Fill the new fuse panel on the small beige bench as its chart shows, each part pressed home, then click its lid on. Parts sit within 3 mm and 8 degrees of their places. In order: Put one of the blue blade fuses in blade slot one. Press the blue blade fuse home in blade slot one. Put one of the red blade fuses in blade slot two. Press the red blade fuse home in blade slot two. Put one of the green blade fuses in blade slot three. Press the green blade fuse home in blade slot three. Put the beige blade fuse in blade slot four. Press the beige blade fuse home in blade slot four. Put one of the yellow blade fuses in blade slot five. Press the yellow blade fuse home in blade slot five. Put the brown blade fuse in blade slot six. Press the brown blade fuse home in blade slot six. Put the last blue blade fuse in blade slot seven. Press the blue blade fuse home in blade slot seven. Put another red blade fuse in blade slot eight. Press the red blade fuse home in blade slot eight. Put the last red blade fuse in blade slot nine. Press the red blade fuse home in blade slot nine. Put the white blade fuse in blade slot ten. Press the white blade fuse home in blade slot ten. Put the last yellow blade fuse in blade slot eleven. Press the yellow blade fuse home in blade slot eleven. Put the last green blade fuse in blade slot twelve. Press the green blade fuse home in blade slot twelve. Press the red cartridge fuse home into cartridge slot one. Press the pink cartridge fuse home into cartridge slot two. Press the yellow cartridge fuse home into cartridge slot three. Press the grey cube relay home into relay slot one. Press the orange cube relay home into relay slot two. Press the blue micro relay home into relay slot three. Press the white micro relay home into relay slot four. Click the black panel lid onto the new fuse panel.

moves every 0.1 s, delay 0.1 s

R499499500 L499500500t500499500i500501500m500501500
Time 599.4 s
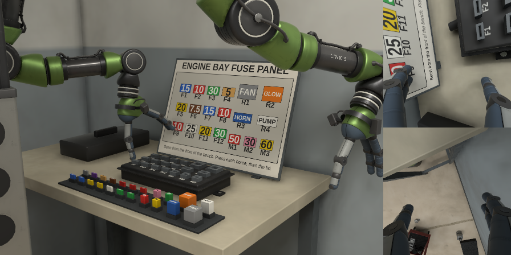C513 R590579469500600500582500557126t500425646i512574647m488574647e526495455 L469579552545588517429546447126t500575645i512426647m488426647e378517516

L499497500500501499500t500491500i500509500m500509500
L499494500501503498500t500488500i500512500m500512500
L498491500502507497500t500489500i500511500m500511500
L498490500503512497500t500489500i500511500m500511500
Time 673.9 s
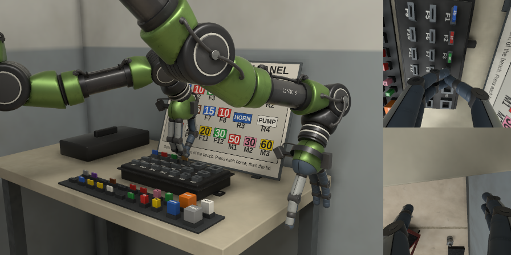C513 R560594457500600500565500576126t500425646i512574647m488574647e502509427 L494576512501600501563499578000t500503644i512496645m488496646e400527475

Lt500487494i500511496m500512495
hold
Lt500486493i500512495m500513494
Lt500485492i500512494m500514494
L496511499
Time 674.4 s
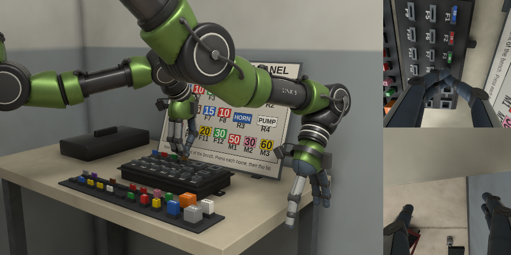C513 R560594457500600500565500576126t500425646i512574647m488574647e503509427 L494576512500600501563499578000t500503644i512496646m488496646e400527475

L496512499t500483491i500513493m500515493
L496513499
L496514499t500482490i500515493m500516492
L496515499
L496516499t500480488i500516492m500517491
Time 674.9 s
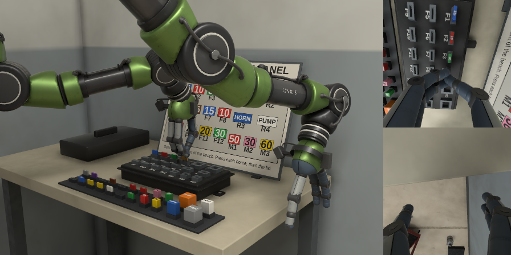C513 R560594457500600500565500576126t500425646i512574647m488574647e503509427 L494576512501600501563499578000t500503644i512496645m488496646e400527474

hold
L496514499t500479487i500517491m500518490
hold
hold
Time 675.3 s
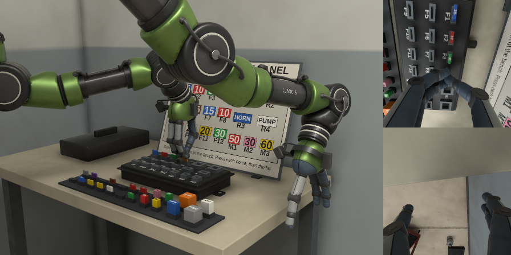C513 R560594457500600500565500576126t500425646i512574647m488574647e503509427 L494577512501600501563499578000t500503644i512496645m488496646e400527474

hold
L496510499
L496506499
L497502499
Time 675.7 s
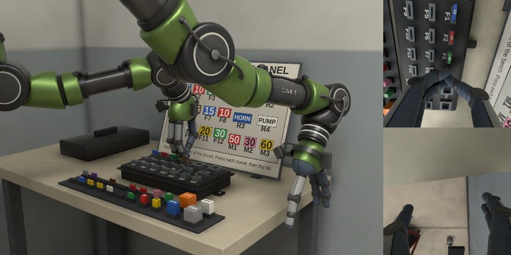C513 R560594457500600500565500576126t500425646i512574647m488574647e503509427 L494577512501600501563499578000t500504644i512496645m488497646e400527474

L497498500
L498495500
L498492500i500517491m500519490
L498490500t500486491i500511494m500512493
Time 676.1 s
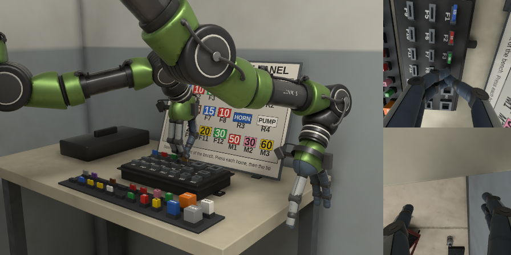C513 R561594457500600500565500576126t500425646i512574647m488574647e502510427 L494577512499600500563500578000t500504644i512496645m488497646e400528474

L499489500500500499500t500500498i500499498m500500498
Lt500512502i500490501m500490501
L499498500t500512503i500489502m500489502
hold
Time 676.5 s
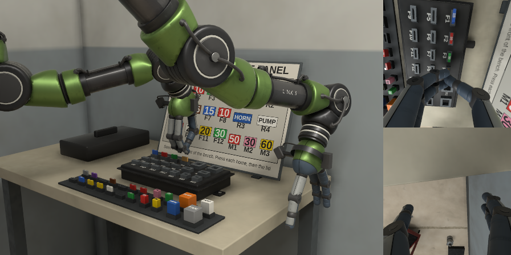C513 R560594457500600500565500576126t500425646i512574647m488574647e502510427 L494574512500600500563500578000t500507643i512493645m488494645e400527475

Lt500505502
hold
hold
hold
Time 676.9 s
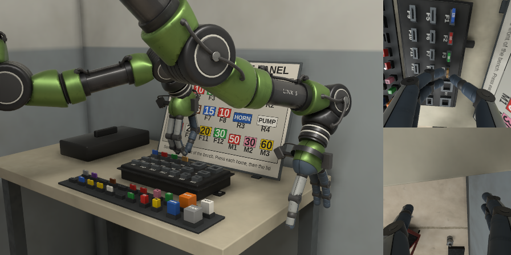C513 R561594457500600500565500576126t500425646i512574647m488574647e502510427 L495574512500600500563500578011t500514646i512487646m488487647e400527475

L489499497
L479499494500499500500
L462500489499495500500
L450499485498489500500t500499500m500501500
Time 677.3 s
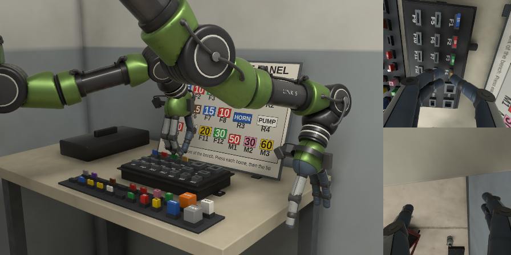C513 R561594457500600500565500576126t500425646i512574647m488574647e502510427 L489574510500600500561500579011t500514646i512486646m488487647e395529473

L440499482497483501500t500496498i500502499m500503499
L437499481497480501500t500498500i500502500m500502500
L436500481496478502500t500497499m500502499
L436500481496477502500t500495498i500504499m500504498
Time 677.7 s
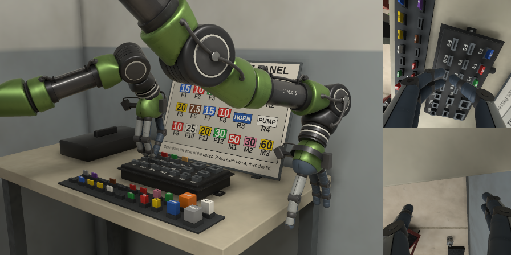C513 R560594457500600500565500576126t500425646i512574647m488574647e502510427 L472574505500600497547502588007t500512645i512488646m488489646e383533470

L436500482496476502500t500501500i500501500m500499500
L437501482496475502500t500502501m500499501
L440506483496476502500i500499501
L446513484496477502500
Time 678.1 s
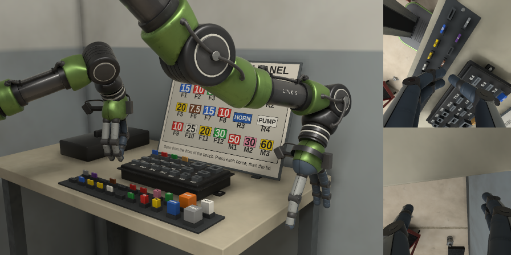C513 R561594457500600500565500576126t500425646i512574647m488574647e502510427 L451574498500600493520507598006t500512645i512489646m488489646e367535465

L460521488496479501500
L475526493497482501500
L488523497498487501500
L495516499
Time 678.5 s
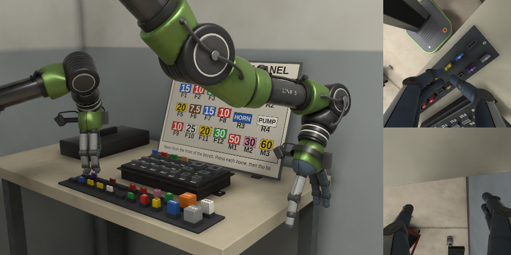C513 R560594457500600500565500576126t500425646i512574647m488574647e502510427 L438582494501599489495512599007t500513645i512488647m488488647e355535462

hold
L499503499
hold
hold
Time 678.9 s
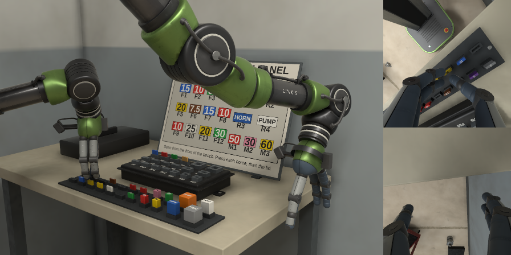C513 R561594457500600500565500576126t500425646i512574647m488574647e502510427 L438584494501599488493512599007t500513645i512488647m488488647e355535462

hold
hold
L499503500
L499506500
L499508500
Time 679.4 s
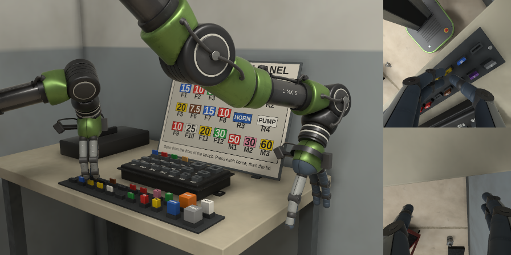C513 R560594457500600500565500576126t500425646i512574647m488574647e502510427 L438584494501599488493512599007t500513645i512488647m488488647e355535462

L499509500
L499507500
L499505500
hold
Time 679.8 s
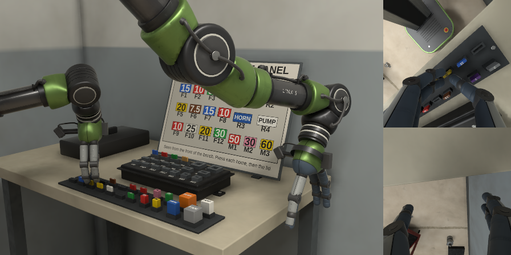C513 R560594457500600500565500576126t500425646i512574647m488574647e502510427 L438587494501599488493512599006t500513645i512488647m488490646e355535462

L499502499
Lm500497501
Lt500495500i500505500m500503501
Lm500503501
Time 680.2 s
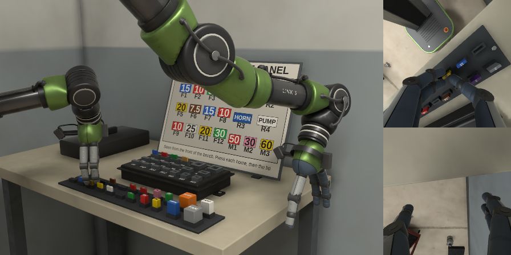C513 R560594457500600500565500576126t500425646i512574647m488574647e502510427 L438588494501599488493512599006t500513645i512489647m488491646e355535462

Lt500495500i500505500m500503501
Lt500499500i500501500m500501500
Lt500497498i500503498m500502499
Lt500495497i500505497m500503498
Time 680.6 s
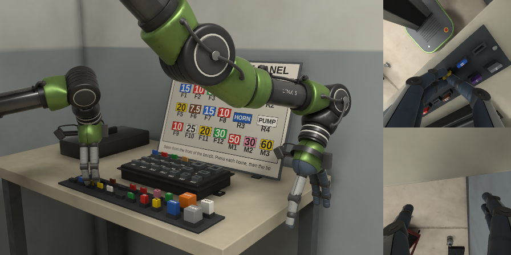C513 R560594457500600500565500576126t500425646i512574647m488574647e502510427 L438588494501599488493512599000t500509646i512492647m488494647e355535462

hold
Lt500497499i500504499m500502499
Lt500498500m500501500
hold
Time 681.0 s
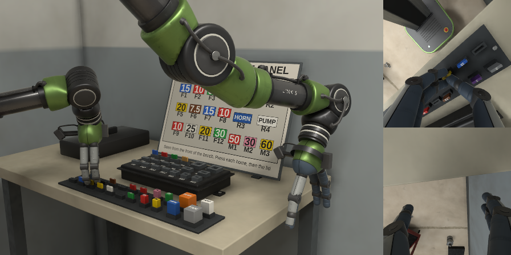C513 R560594457500600500565500576126t500425646i512574647m488574647e502510427 L438588494501599488493512599000t500507644i512492646m488496645e355535462

L499498500t500497499i500505498
L499489500t500492497i500508497m500504499
L500478501t500488494i500511495m500508496
L504466505
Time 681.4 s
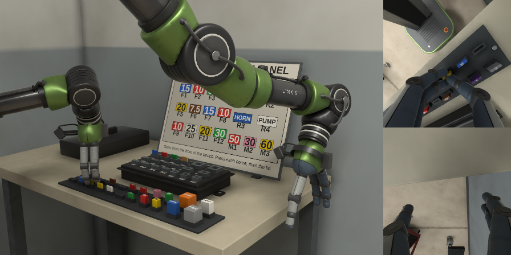C513 R560594457500600500565500576126t500425646i512574647m488574647e502510427 L438586494501599488493512599000t500507645i512493647m488497646e355535462

L511460511i500512495
L523467521499499501500
L534478531497498502500
L543489540496496503500
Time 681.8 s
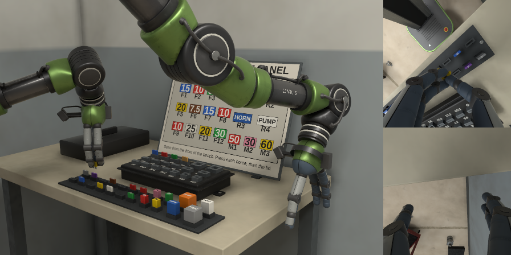C513 R560594457500600500565500576126t500425646i512574647m488574647e502510427 L443575499501599488492512599000t500505644i512493647m488498645e365535465

L547495544496495504500
L549498546496495504500
L548499545496495504500t500487494i500515493m500508496
L540503539496495503500t500485492i500517492m500510495
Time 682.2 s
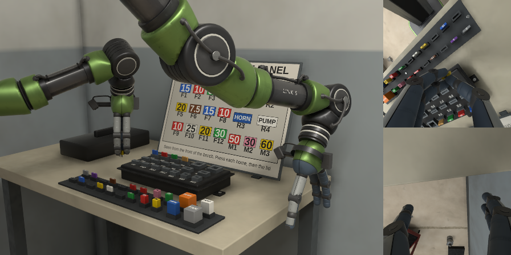C513 R561594457500600500565500576126t500425646i512574647m488574647e502510427 L459573513497598482487517598000t500505644i512493647m488498645e387532475

L531506530496495502500t500482490i500519490m500512493
L518508518t500480488i500521489m500514492
L509508509t500478486i500523487m500516491
Lt500479488i500522488m500514492
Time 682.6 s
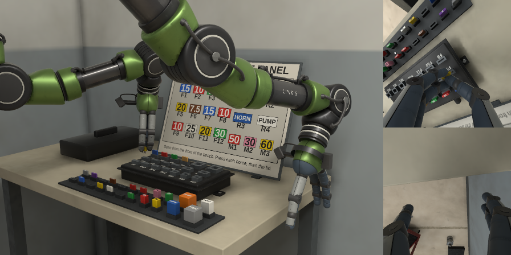C513 R561594457500600500565500576126t500425646i512574647m488574647e502510427 L469575523495597478481521596000t500504644i512493646m488500644e397528481

Lt500485492i500518491m500509495
Lt500492496i500514494m500505498
Lt500492497i500513494m500504498
hold
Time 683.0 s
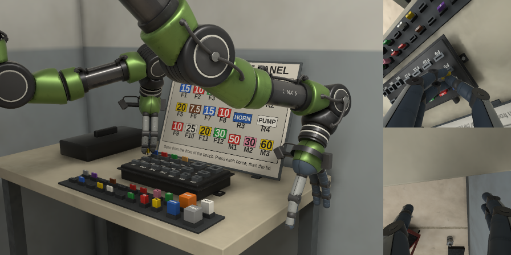C513 R560594457500600500565500576126t500425646i512574647m488574647e502510427 L470576523496597478481521596000t500505644i512493647m488500644e398527481

Lm500505498
hold
hold
L497501499
L497503499
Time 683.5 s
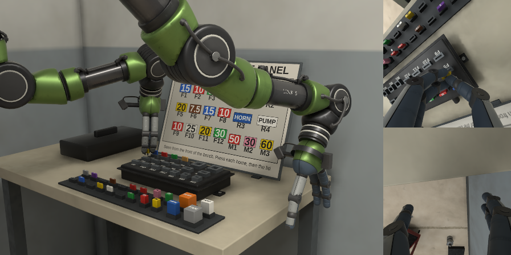C513 R561594457500600500565500576126t500425646i512574647m488574647e502510427 L470577523496597478481521596000t500505644i512493647m488499645e398527481

L497504499
L498503500
L498503500
hold
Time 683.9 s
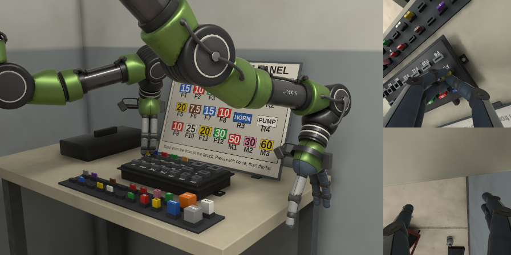C513 R561594457500600500565500576126t500425646i512574647m488574647e502510427 L469578523496597478481521596000t500505644i512493647m488499645e397528481

L498504500t500488494i500515492m500508496
L498506500t500485492i500518491m500510495
L498507499t500483491i500520490m500512494
L498508499t500481489i500522488m500513492
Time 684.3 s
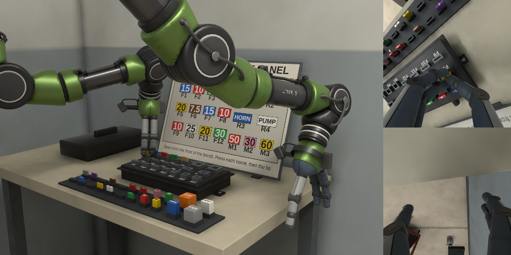C513 R560594457500600500565500576126t500425646i512574647m488574647e502510427 L469578523496597478481521596000t500505644i512493646m488500644e397528481

L498508499t500479488i500524487m500515491
L498509499t500478487i500525486m500516491
L498509499t500479488m500515491
L497509499t500480488
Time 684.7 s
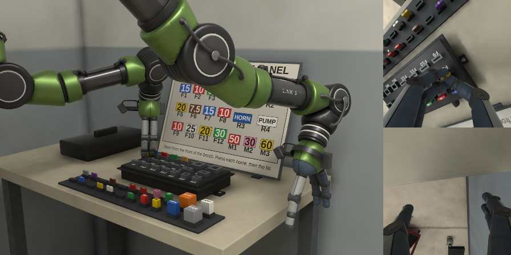C513 R560594457500600500565500576126t500425646i512574647m488574647e502510427 L469579523496597478481521596000t500503643i512493646m488501644e397527481

L497510499t500478486i500523488
hold
L498510498
L498510498
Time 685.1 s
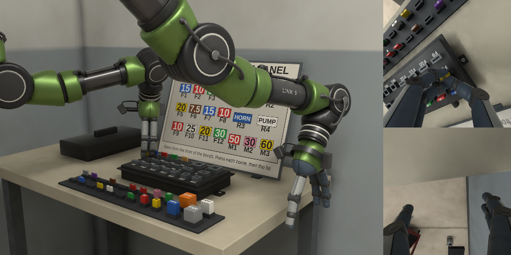C513 R560594457500600500565500576126t500425646i512574647m488574647e502510427 L469580524496597478481521596000t500502642i512493646m488501644e397527481

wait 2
L498505498
L498501498
L499500498
hold
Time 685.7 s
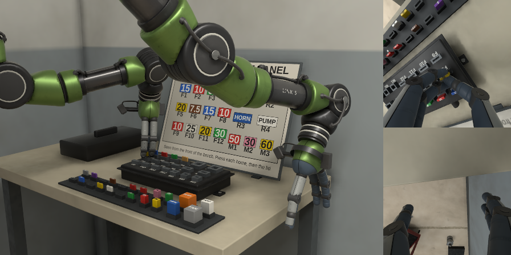C513 R560594457500600500565500576126t500425646i512574647m488574647e502510427 L469580523496597478481521596000t500502642i512492646m488501644e397528481

hold
hold
L499503499
L499504499
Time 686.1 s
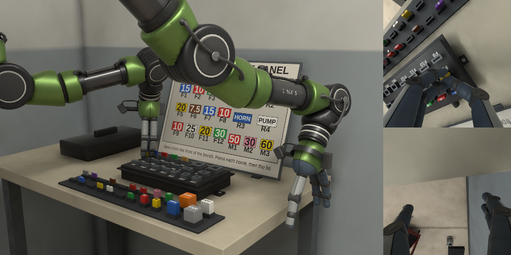C513 R560594457500600500565500576126t500425646i512574647m488574647e502510427 L469579523495597478481521596000t500502642i512492646m488501644e397528481

L499506499
L498507499
L498508499
L498508499
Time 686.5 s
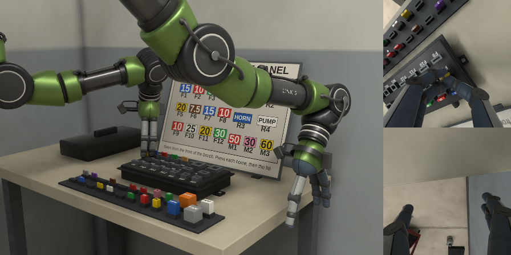C513 R560594457500600500565500576126t500425646i512574647m488574647e502510427 L469580523496597478481521596000t500501641i512492646m488501644e397528481

L499509499
L499509499t500481489i500525487
hold
L499509498
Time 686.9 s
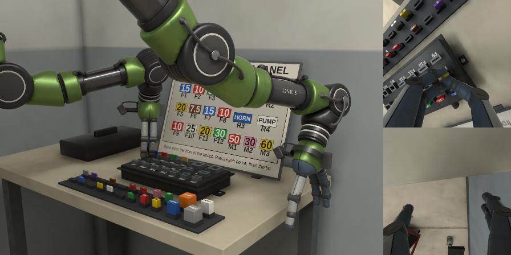C513 R560594457500600500565500576126t500425646i512574647m488574647e502510427 L469580524496597478481521596000t500499640i512491647m488501643e397528481

hold
L498510498
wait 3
L499506498
L499503498
L499500498
L500499498
hold
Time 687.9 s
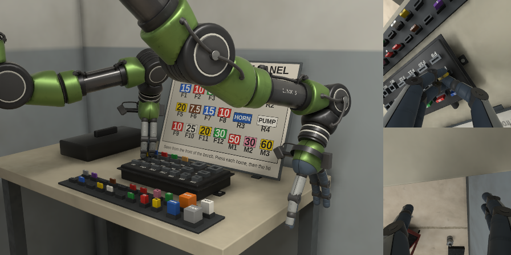C513 R560594457500600500565500576126t500425646i512574647m488574647e502510427 L469580524495597478481521596000t500499640i512491647m488501643e397528481

hold
L499500498
hold
hold
